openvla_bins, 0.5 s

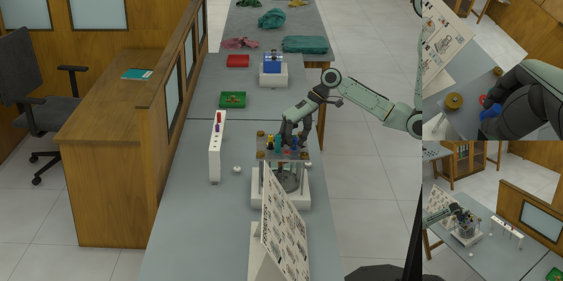R 308 7 1833, -2 90 43, -97 9 -23, 15, tips 19 39 149, 30 72 150, 8 74 150, -13 52 67. Base. Camera 1151, -3 -87 -49

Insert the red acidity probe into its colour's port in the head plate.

128 123 125 128 128 128 44 128 128 128 128 129 128 128 128 128 128 127 133 128 128 128
